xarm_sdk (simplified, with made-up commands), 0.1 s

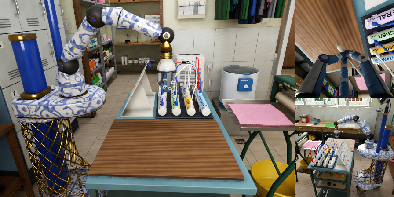R 596 -121 1017, 0 -8 -100, 79 61 -5, 0, tips 0 -5 144, 9 1 147, -6 1 148. Base. Camera 592 -1059 1345, -9 92 -37, 100 8 -4
arm.set_servo_cartesian([596.4, -121.5, 1017.2, -177.2, 3.6, 128.1])
arm.set_gripper_position(0)
arm.move_thumb(0.0, -5.3, 143.5)
arm.move_index(8.9, 0.8, 147.1)
arm.move_middle(-6.1, 1.2, 147.6)
base.move(0.0, 0.0, 0.0)

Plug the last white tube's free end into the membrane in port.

arm.set_servo_cartesian([660.4, -116.4, 1030.1, -189.4, 5.4, 133.7])
arm.set_gripper_position(192)
arm.move_thumb(0.0, 13.2, 131.0)
arm.move_index(-23.8, -14.0, 119.2)
arm.move_middle(27.0, -15.7, 117.6)
base.move(0.0, -0.1, 0.0)
